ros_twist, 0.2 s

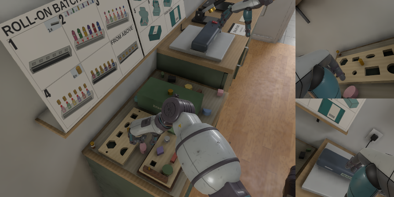R 631 -346 283, 4 0 -100, 100 -2 4, 119, tips 21 -14 152, 30 130 154, 6 130 155. L 677 344 66, 4 1 -100, -81 -58 -3, 30, tips 22 -23 153, 22 -93 155, 8 -54 92. Camera 357 695 783, 45 -55 -70, -79 -62 -2

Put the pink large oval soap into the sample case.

right_twist: {linear: {x: 0.000, y: 0.000, z: 0.000}, angular: {x: 0.00, y: 0.00, z: 0.00}}
right_gripper: {position: 0.119}
right_thumb: {thumb_x: 0.000, thumb_y: 0.000, thumb_z: 0.000}
right_index: {index_x: 0.000, index_y: 0.000, index_z: 0.000}
right_middle: {middle_x: 0.000, middle_y: 0.000, middle_z: 0.000}
left_twist: {linear: {x: -0.003, y: 0.004, z: -0.006}, angular: {x: 0.00, y: 0.01, z: 0.68}}
left_gripper: {position: 0.030}
left_thumb: {thumb_x: 0.000, thumb_y: 0.000, thumb_z: 0.000}
left_index: {index_x: 0.000, index_y: 0.000, index_z: 0.000}
left_middle: {middle_x: 0.000, middle_y: 0.000, middle_z: 0.000}
